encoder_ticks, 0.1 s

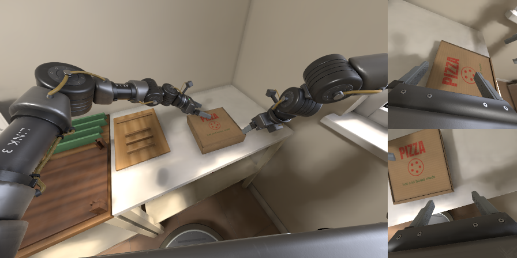R joints 127 51 -124 133 -60 -9 -26, 485 -299 126, 40 11 -91, 25 -97 0, 90. L joints 99 7 -125 71 -1 23 -71, 654 -105 102, 13 -81 -57, -96 -25 15, 110. Torso joints 688. Base. Head -5 47. Camera 130 -8 524, 68 -6 -73, -9 -100 0
3491,2626,633,3564,1362,1948,1747,90,3175,2124,628,2853,2038,2305,1236,110,688,0,0,2048,1990,2579

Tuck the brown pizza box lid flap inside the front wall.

3526,2690,670,3510,1309,2029,1656,90,3240,2203,627,2975,2028,2287,1240,110,688,0,0,2048,1989,2578
